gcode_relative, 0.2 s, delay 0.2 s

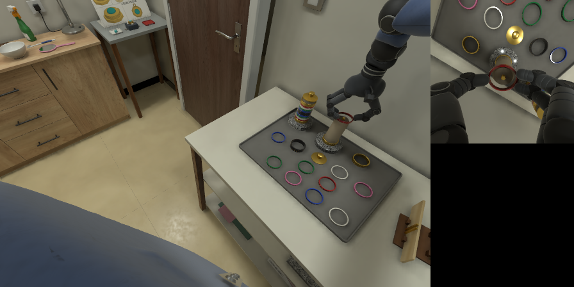R 867 43 166, 1 -2 -100, -34 94 -3, 48, tips 0 -36 160, 15 35 161, -15 36 163. Camera 117 46 704, 49 41 -77, 64 -77 0

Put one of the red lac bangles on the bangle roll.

G91 G1 X0.3 Y-0.4 Z-31.4 A0.0 B0.0 C0.0 S33.0
